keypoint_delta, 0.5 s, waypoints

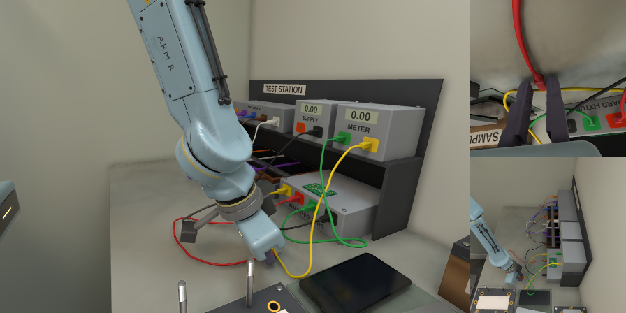R 50 257 343, 39 91 14, -33 -1 95, 17. Base. Camera 275, 1 28 96, 100 -2 0

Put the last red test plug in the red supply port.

R500501500494500517504500485 B500500500
